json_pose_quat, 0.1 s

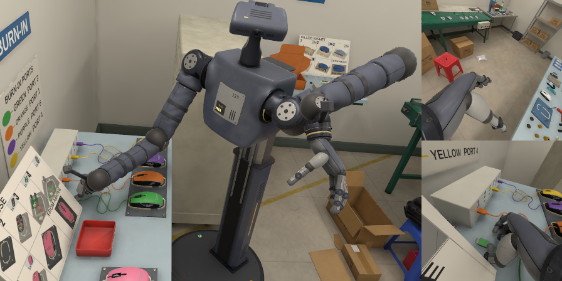R 565 -276 16, 35 -28 -89, -62 -79 0, 15, tips 17 26 106, 17 69 107, 6 43 74, -10 40 66, -21 39 59. L 338 487 466, 74 11 -66, 35 -90 24, 96, tips 15 12 123, 21 -106 124, 4 -106 125, -13 -107 122, -28 -104 102. Base. Camera 1020 749 991, -63 -56 -53, -72 68 14
{"right": {"position": [0.565, -0.276, 0.016], "rotation": [0.075, 0.920, -0.318, 0.217], "gripper": 0.015, "thumb": [0.017, 0.026, 0.106], "index": [0.017, 0.069, 0.107], "middle": [0.006, 0.043, 0.074], "ring": [-0.010, 0.040, 0.066], "little": [-0.021, 0.039, 0.059]}, "left": {"position": [0.338, 0.487, 0.466], "rotation": [0.036, 0.886, 0.216, 0.409], "gripper": 0.096, "thumb": [0.015, 0.012, 0.123], "index": [0.021, -0.106, 0.124], "middle": [0.004, -0.106, 0.125], "ring": [-0.013, -0.107, 0.122], "little": [-0.028, -0.104, 0.102]}, "base": [0.000, 0.000, 0.000]}

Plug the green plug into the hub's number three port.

{"right": {"position": [0.576, -0.273, 0.007], "rotation": [0.074, 0.921, -0.316, 0.217], "gripper": 0.006, "thumb": [0.018, 0.033, 0.104], "index": [0.018, 0.061, 0.105], "middle": [0.006, 0.043, 0.071], "ring": [-0.010, 0.040, 0.063], "little": [-0.021, 0.039, 0.057]}}
